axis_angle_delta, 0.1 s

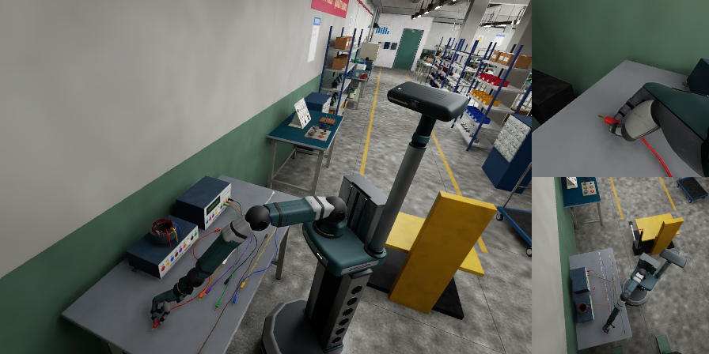R 811 31 23, 32 45 -83, 80 -60 -2, 0, tips 15 35 124, 16 57 125, 7 43 69. Base. Camera 698 741 1108, -33 -79 -51, -94 34 8

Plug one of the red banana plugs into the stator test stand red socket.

position: -0.5 -0.7 2.2; rotation: 0.11 0.04 -0.99 0.5; gripper: 0.0; thumb: 0.1 0.5 -0.1; index: 0.1 -0.6 -0.2; middle: 0.0 0.0 -0.3
base: 0.0 0.0 0.0
